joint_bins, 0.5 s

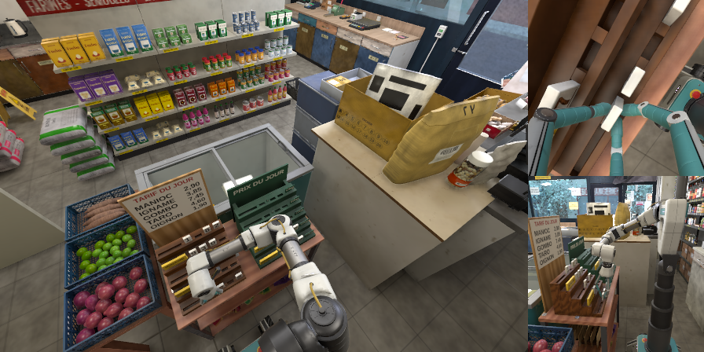R joints 64 21 -92 105 -125 85 86, 384 45 47, 13 0 -99, -99 1 -13, 10, tips 0 -13 200, 8 6 201, -8 6 201. Torso joints 463. Base. Camera 45 -45 1185, 56 -33 -76, -51 -86 0

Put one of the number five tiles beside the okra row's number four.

138 129 136 142 140 142 134 0 128 128 128 128 128 128 128 128 128 128 128 128 128
